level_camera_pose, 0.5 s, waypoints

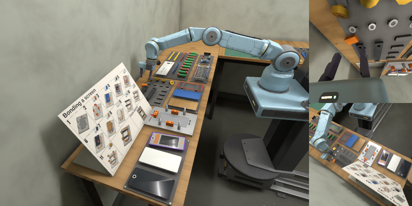R -52 552 1010, -17 97 -19, 93 10 -35, 50. Base. Camera 619, -2 60 80, 100 3 0
R487638503483597481593510465050 B500500500

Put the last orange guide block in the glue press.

R487641504482596480594511468050
